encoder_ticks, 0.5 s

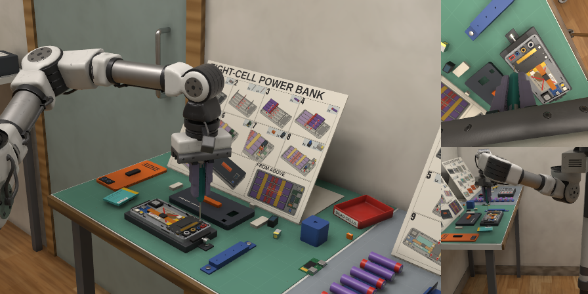R joints -57 110 78 114 67 92 -141, 659 -34 951, 0 0 -100, -99 17 0, 14. Torso joints 538. Base. Camera 132 -912 1466, 51 77 -38, 84 -53 3
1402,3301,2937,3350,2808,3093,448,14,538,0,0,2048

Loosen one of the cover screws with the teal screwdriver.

1407,3286,2921,3345,2812,3115,563,0,538,0,0,2048
